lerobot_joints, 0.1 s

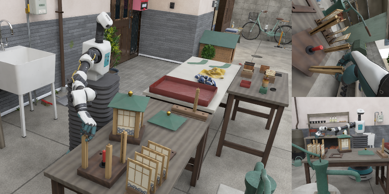R joints 40 70 46 53 -57 -45, 382 -854 969, -6 -47 -88, 99 -13 1, 19, tips 14 29 124, 24 62 125, 7 63 125, -9 38 58, -21 41 52. Torso joints 293. Base. Camera 1001 -1912 1758, -26 88 -40, 95 32 8
{"j1.pos": 40.4, "j2.pos": 69.6, "j3.pos": 45.5, "j4.pos": 53.4, "j5.pos": -57.2, "j6.pos": -44.5, "grip.pos": 20, "thumb_x.pos": 14.4, "thumb_y.pos": 28.6, "thumb_z.pos": 124.3, "index_x.pos": 23.9, "index_y.pos": 62.4, "index_z.pos": 125.0, "middle_x.pos": 6.5, "middle_y.pos": 62.6, "middle_z.pos": 125.1, "ring_x.pos": -9.4, "ring_y.pos": 38.1, "ring_z.pos": 58.3, "little_x.pos": -21.4, "little_y.pos": 40.6, "little_z.pos": 52.3, "t1.pos": 293.0, "forward.pos": 0.0, "left.pos": 0.0, "turn_left.pos": 0.0}

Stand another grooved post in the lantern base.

{"j1.pos": 40.7, "j2.pos": 69.3, "j3.pos": 45.0, "j4.pos": 53.2, "j5.pos": -56.9, "j6.pos": -44.9, "grip.pos": 4, "thumb_x.pos": 16.1, "thumb_y.pos": 46.5, "thumb_z.pos": 119.2, "index_x.pos": 22.7, "index_y.pos": 54.4, "index_z.pos": 122.5, "middle_x.pos": 6.0, "middle_y.pos": 54.0, "middle_z.pos": 121.6, "ring_x.pos": -9.4, "ring_y.pos": 38.1, "ring_z.pos": 58.3, "little_x.pos": -21.0, "little_y.pos": 40.2, "little_z.pos": 52.8, "t1.pos": 293.1, "forward.pos": 0.0, "left.pos": 0.0, "turn_left.pos": 0.0}
